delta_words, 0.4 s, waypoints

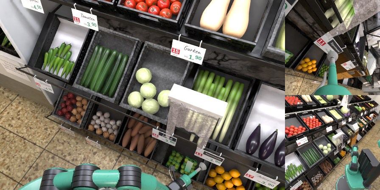R 296 1254 401, 76 28 58, 46 -87 -18, 40. Camera 2028, -2 82 57, 100 2 0

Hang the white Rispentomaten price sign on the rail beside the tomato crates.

R right 29 down 18 away 63 tipaway 5 ccw 20 tipright 4 close 40
